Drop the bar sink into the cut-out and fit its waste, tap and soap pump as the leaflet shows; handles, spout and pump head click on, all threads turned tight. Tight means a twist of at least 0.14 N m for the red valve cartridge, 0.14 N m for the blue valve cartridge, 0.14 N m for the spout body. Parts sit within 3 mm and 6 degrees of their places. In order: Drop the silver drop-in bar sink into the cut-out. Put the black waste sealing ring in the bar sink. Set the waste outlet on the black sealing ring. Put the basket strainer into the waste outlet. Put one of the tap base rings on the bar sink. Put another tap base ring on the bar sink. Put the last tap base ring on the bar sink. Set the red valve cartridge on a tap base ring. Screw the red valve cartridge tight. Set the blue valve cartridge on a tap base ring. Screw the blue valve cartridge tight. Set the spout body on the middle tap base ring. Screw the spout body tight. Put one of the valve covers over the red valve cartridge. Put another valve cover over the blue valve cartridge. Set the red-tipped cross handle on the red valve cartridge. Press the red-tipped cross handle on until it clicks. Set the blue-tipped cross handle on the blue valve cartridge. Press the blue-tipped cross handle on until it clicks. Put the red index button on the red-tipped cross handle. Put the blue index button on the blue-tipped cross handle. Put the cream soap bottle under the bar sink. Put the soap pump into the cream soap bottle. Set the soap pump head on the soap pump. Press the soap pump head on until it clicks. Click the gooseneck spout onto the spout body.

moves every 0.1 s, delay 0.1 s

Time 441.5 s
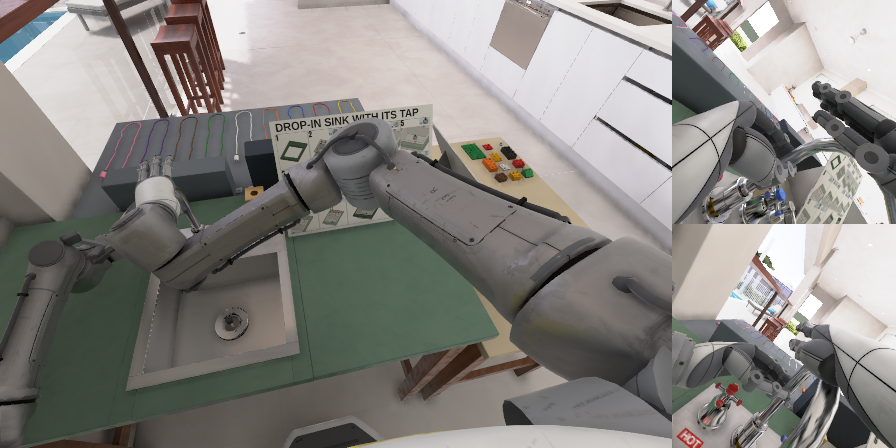C550 R409620359482588544467453582040t530604601i529655604m505665610r481656606e512569335 L411625368596498528528499404012t516463634i524435635m507435635r489435631e385627242 E488550

R501513504 L500502501t498467485i498517493
R500515506e499504498 L500503502t498467485
R500518508 L500504503t498467485
R500520509 L500504503t498467485
Lt498467485
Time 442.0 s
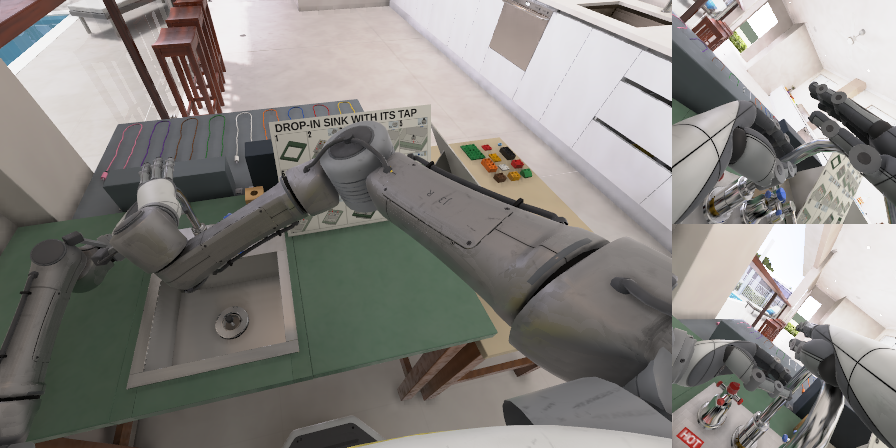C550 R408621362483588545467452581040t530605601i529655604m505665610r481656606e510570337 L410626370596498529529499404012t516463634i524435635m507435635r489435631e385628245 E488550

R500519507 Lt497468485
R500513505 L500502502t497468485
R501507502 L500500501t497467485
R501499500 L501499500t497467485
R502490499 L501497499t497467485m499511495
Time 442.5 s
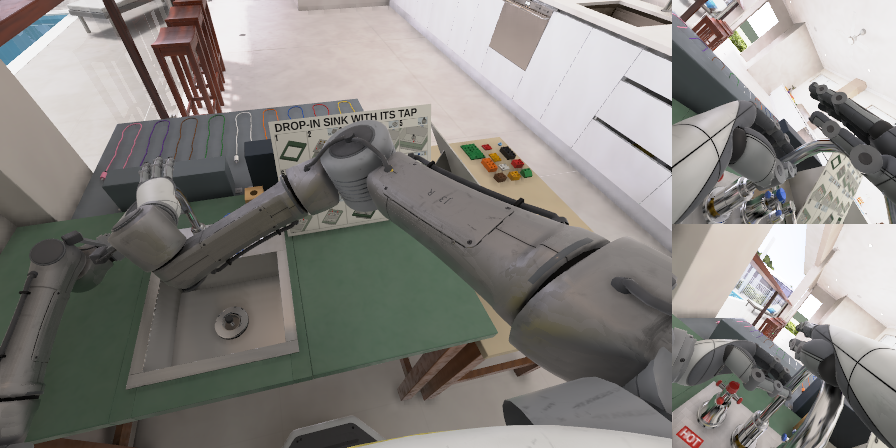C550 R408621361483588544466453582040t530605601i529655604m505665610r481656606e511569336 L410626369596498528528499404012t516464634i524436635m507435635r489436631e385627244 E488550

R502479498e502487504 L501496499t497467485
R502469498e502480505 L501495499t497466485
R502469497 Lt497466485i499515494
R502473498 L501494499t497466485
R502484499 Lt497466485
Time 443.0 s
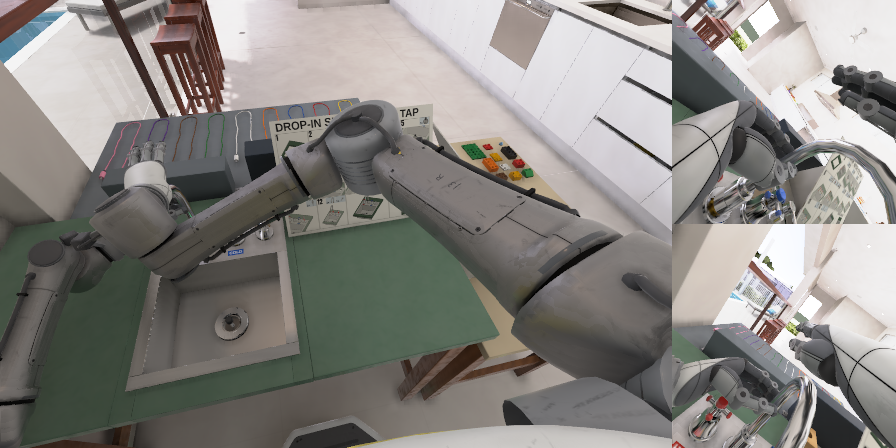C550 R409609359482588543467453582040t530605601i529655604m505665610r481656606e513563337 L411625368596498528528498404012t516464634i525436635m506436635r489436631e385627242 E488550

Lt497466485
Lt497466485
Lt497466485
Lt497466485
Lt497466485
R502499497 Lt497466485
R503499497 Lt504465484i497517493m500509496
Lt504465484
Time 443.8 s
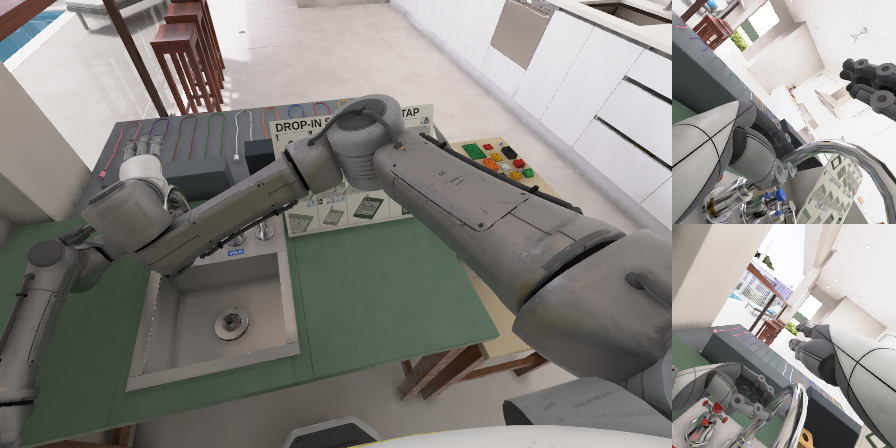C550 R410607359482588543467453582040t530605601i529655604m505665610r481656606e514561337 L411625367596498528528498404012t516464634i525436635m506436635r489436631e385627241 E488550

Lt504465484
Lt504465484
Lt504465484
R502494499 Lt502481494i498509497m500505498r500502499
R502486498 Lt500499500i500501500m500501500r500501500
R512480499e506489505 Lt500501500i500499500m500499500r500499500
R529479502499502500500e522486512 L502498498
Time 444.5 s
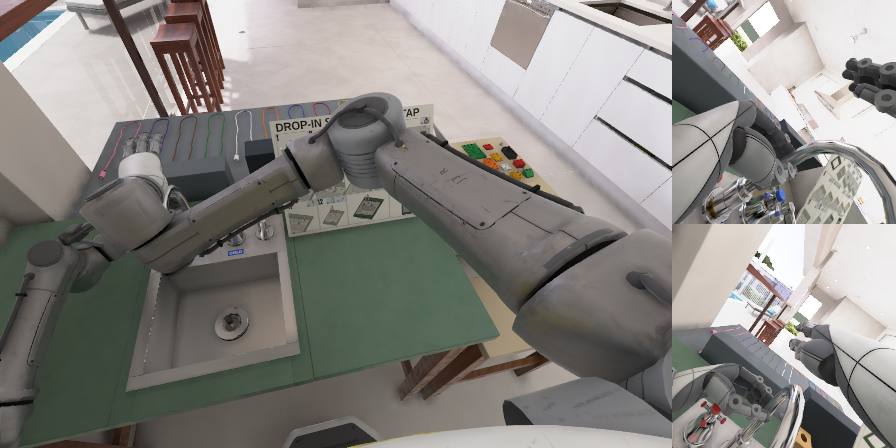C550 R410605359482588543467453582040t530605601i529655604m505665610r481656606e514560337 L411625367596498529529499404013t516466634i525437635m507436635r489436631e385627241 E488550

R544485505498503499500e533492515 L502501498t500500499i500498500m500498500r500498500
R552495507497503499500e539498515 L500502499t500501500r500498500
R554501507496503498500e544499514 L496499498t499505500i500495500m500495500r500494500
R554504506496504498500e543502511 L491494496t499508500i500491500m500491500r500491500
R554503505496506498500e544501509 L484490495498501507500t498509499i500488500m500489500r500489500
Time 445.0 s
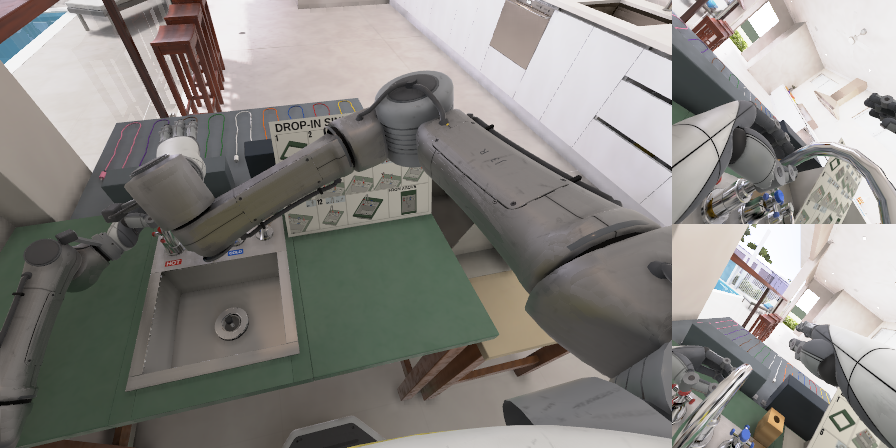C550 R431599361485590541470456585040t530605601i529655604m505665610r481656606e531556345 L409624368596498529529498404019t516468634i525433635m507433635r489433631e383626241 E488550

R554504505494506498500e542502506 L479489497495501519500t499507500r500491500
R555504506493507497500e543502504 L481489501492500530500
R555504507493508497500e542501502 L488491503490500537500
R556505507493509498500e542500500 L494493503489500541500
R556504507492509498500e543499498 L497494503488500542500
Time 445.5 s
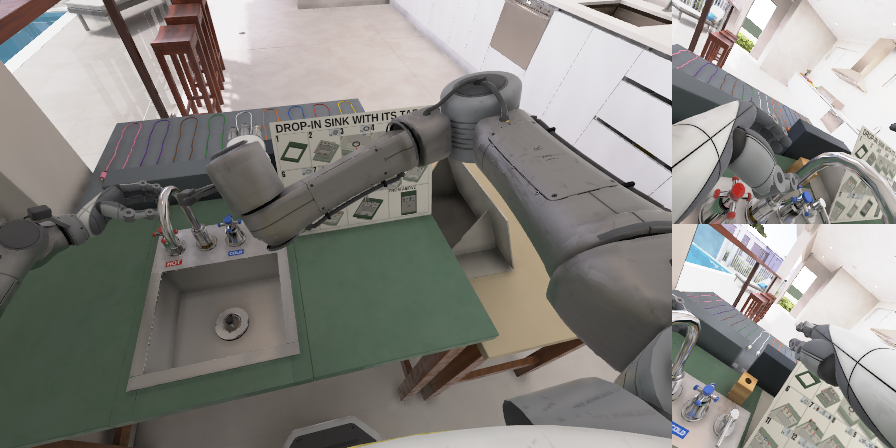C550 R459602365492594533478466592040t530605601i529655604m505665610r481656606e555558348 L400622368589537526528499404040t514477634i525422635m507422635r489421631e367610241 E488550

R556504507491509498500e544498496 L499494504488500542500
R555504507491509498500e544498494 L499496504489500541500
R555504507491509499500e544496491 L498498505489500541500
R555504506492509499500e544494489 L497501505489500540500
R555504506493509499500e546494486 L499504504490500534500
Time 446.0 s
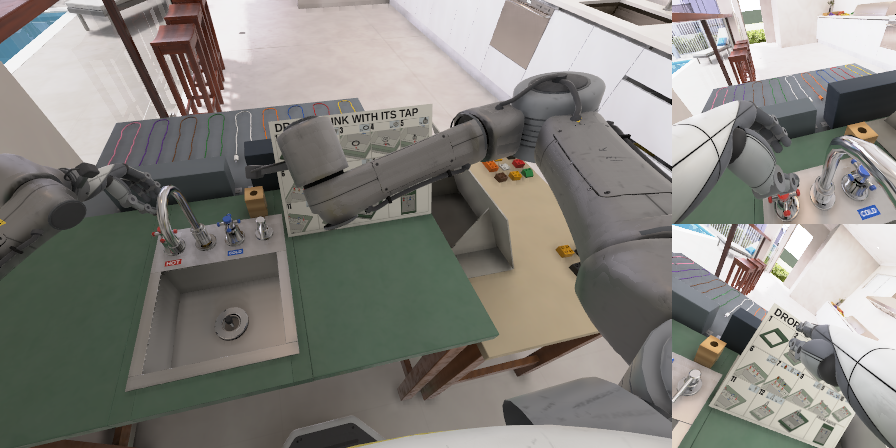C550 R488605368498598519493481598040t530605601i529655604m505665610r481656606e579556345 L396622369538592511529500404040t514477634i525421635m507422635r489421631e359592254 E488550

R555504506493508499500e544494484 L500507502493500525500
R554502506494507500500e546493480 L501505501496501515500
R554504506494506500500e544492478
R554502506495505500500e543490475
R554505505496504500500e542490473
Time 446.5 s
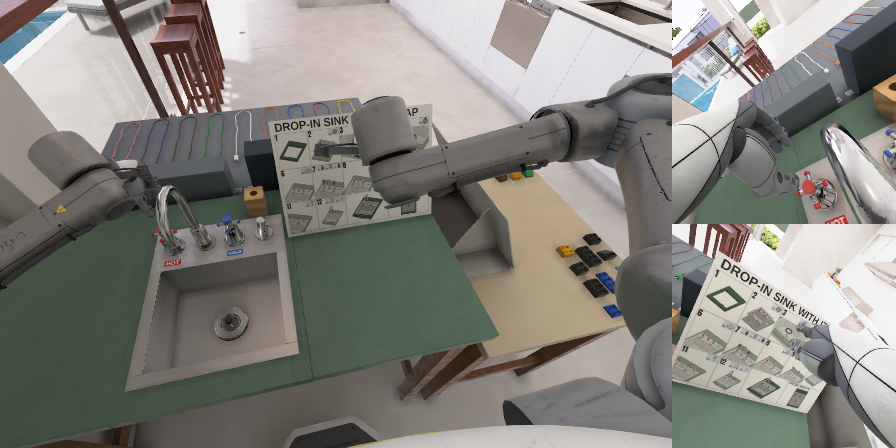C550 R517607371500600507507493600040t530605601i529655604m505665610r481656606e604552335 L393624370500600501529501404040t514477634i525421635m507422635r489421631e362588265 E488550

R553506506497504500500
R551510505497503500500
R541512504498502500500
R525515502499502500500
R511512501
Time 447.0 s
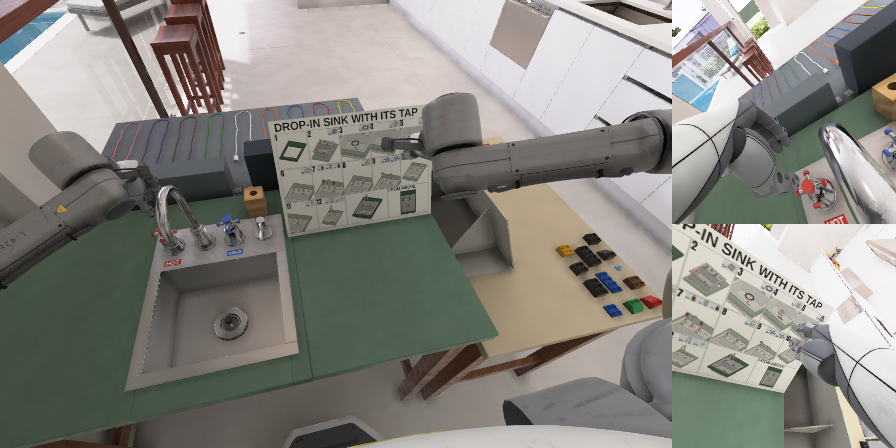C550 R543611374500600500513500599040t530605601i529655604m505665610r481656606e624548320 L393625370500600500528500404040t514477634i525421635m507422635r489421631e362588266 E488550

R503506500
hold
hold
hold
hold
R499499499
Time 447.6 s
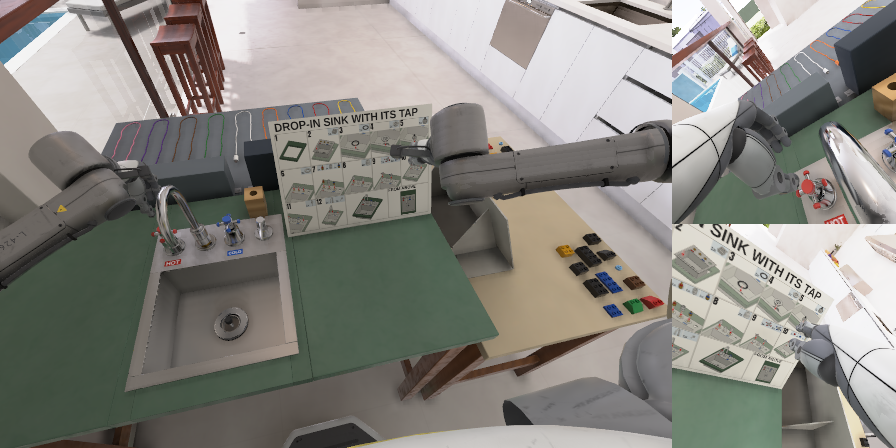C550 R546615375500600500514500599040t530605601i529655604m505665610r481656606e626549318 L393625370500600500528500404040t514477634i525421635m507422635r489421631e362588266 E488550

R498498500 L499500499
hold
R499499499
hold
hold
L498492496t500501500i500499501m500498501r500499500
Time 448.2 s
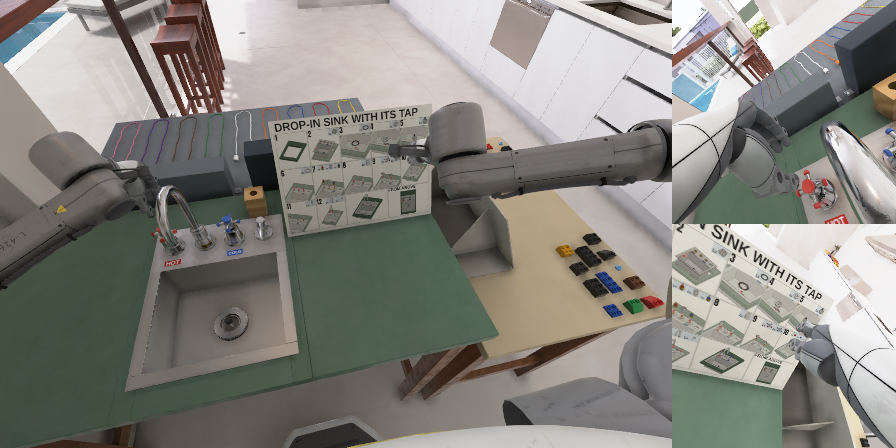C550 R545615375500600500514500599040t530605601i529655604m505665610r481656606e625549319 L393625370500600500528500404040t514477634i525421635m507422635r489421631e362588265 E488550

L493484492t499505500i500495501m500495501r500495500
L482479483t499508500i500492500m500491500r500492500
L472478473t498510500i500490500m500490500r500489500
L464479467t498510500i500489500m500489500r500489500
L461483465
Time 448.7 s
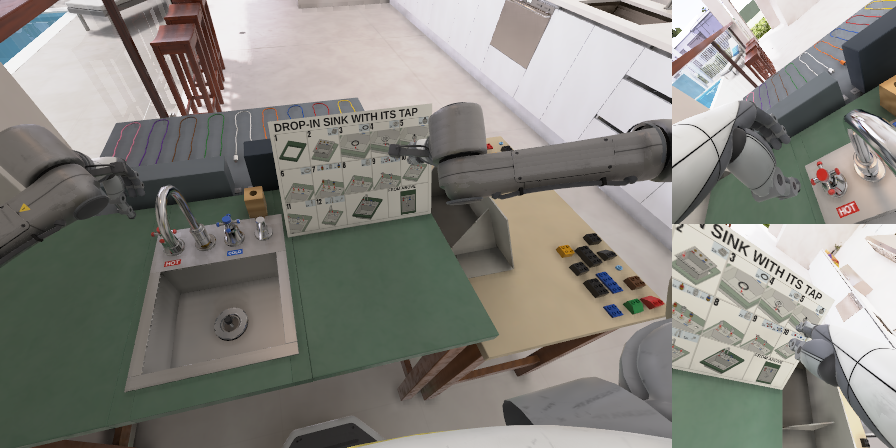C550 R545615375500600500514500599040t530605601i529655604m505665610r481656606e625549318 L386618364500600501528501404055t513484634i525414636m507413635r489413631e356583258 E488550

L461488465
L464493468
L474501477
L486508487
L495508495
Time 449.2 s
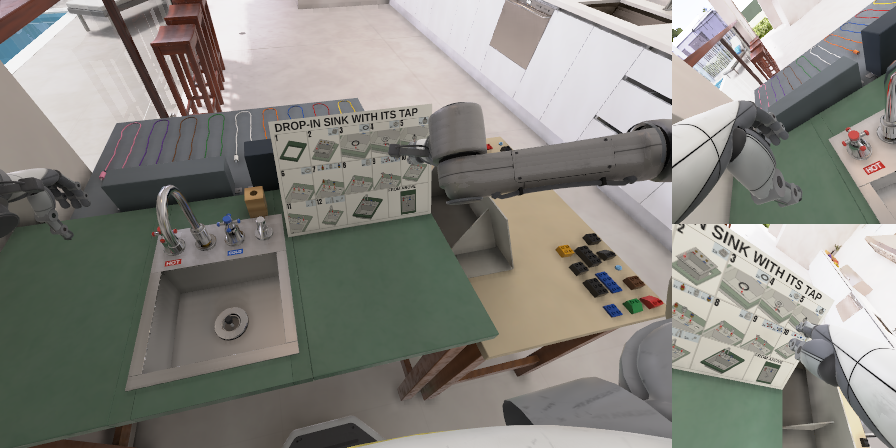C550 R545615375500600500514500599040t530605601i529655604m505665610r481656606e625549319 L367613348500600501528501404069t512491634i525406636m507406636r489406631e348572238 E488550

hold
L501499499
hold
hold
hold
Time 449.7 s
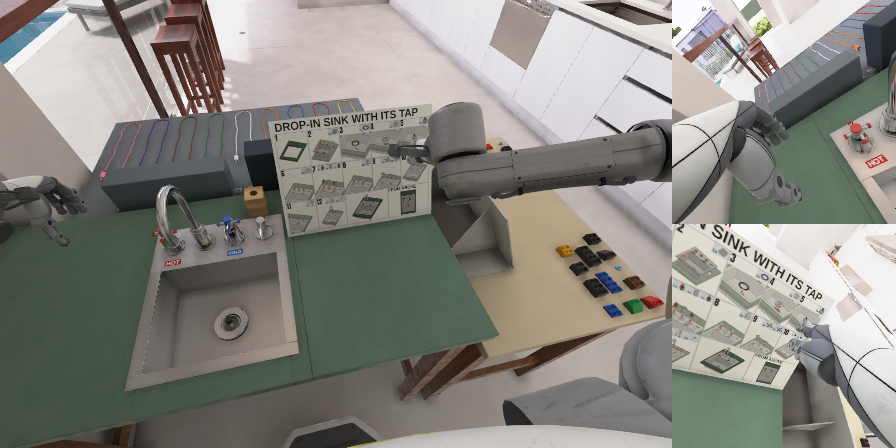C550 R545615375500600500514500599040t530605601i529655604m505665610r481656606e625549319 L366615346500600500528500404069t512491634i525406636m507406636r489406631e348573236 E488550

hold
hold
hold
hold
hold
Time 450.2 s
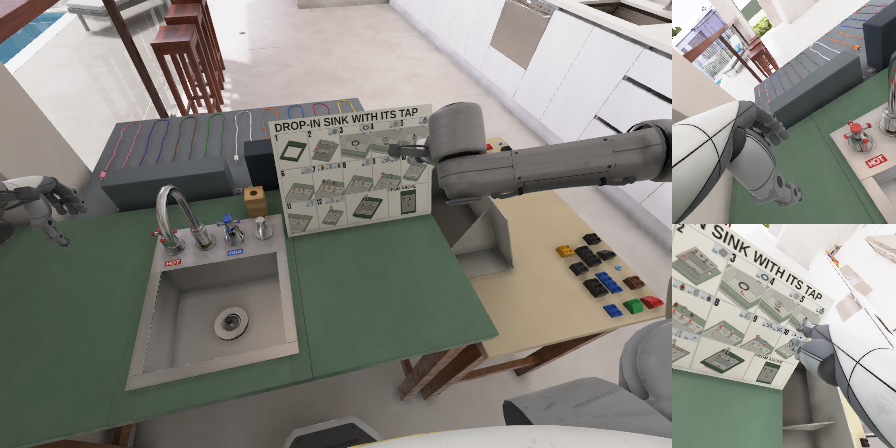C550 R545615375500600500514500599040t530605601i529655604m505665610r481656606e625549319 L366615346500600500528500404069t512491634i525406636m507406636r489406631e348573236 E488550

hold
hold
hold
hold
hold
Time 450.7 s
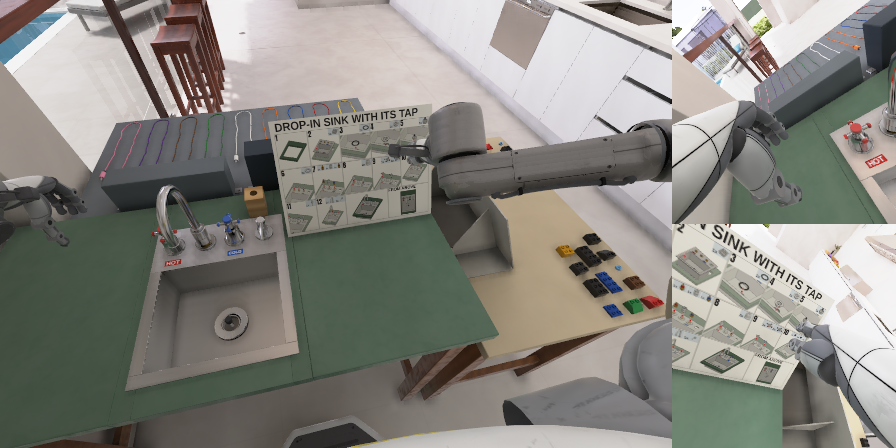C550 R545615375500600500514500599040t530605601i529655604m505665610r481656606e625549319 L366615347500600500528500404069t512491634i525406636m507406636r489406631e348573236 E488550

done
